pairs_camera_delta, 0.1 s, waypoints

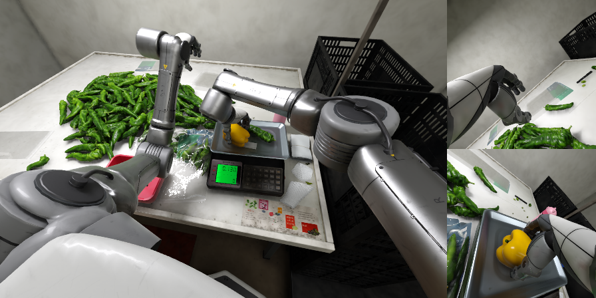R 47 -64 738, 10 65 75, 58 -65 49, 71, tips 11 3 134, 25 91 135, 7 90 135, -11 89 131. L -120 -354 737, 13 20 97, -36 92 -14, 51, tips 13 -17 134, 25 -84 136, 7 -84 135, -11 -84 131. Camera 636, 0 -66 -75

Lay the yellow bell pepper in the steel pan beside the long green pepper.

R: position x=-1 y=+1 z=-1 rotation rx=-0.2 ry=+0.5 rz=+0.5 grip=+25 thumb thumb_x=-1 thumb_y=-10 thumb_z=+0 index index_x=+0 index_y=+16 index_z=+0 middle middle_x=+0 middle_y=+15 middle_z=+0 ring ring_x=+0 ring_y=+16 ring_z=+0 | L: position x=-1 y=+0 z=+0 rotation rx=-0.2 ry=+0.0 rz=+0.2 grip=-1 thumb thumb_x=+0 thumb_y=+0 thumb_z=+0 middle middle_x=+0 middle_y=+1 middle_z=+0 ring ring_x=+0 ring_y=+0 ring_z=+0
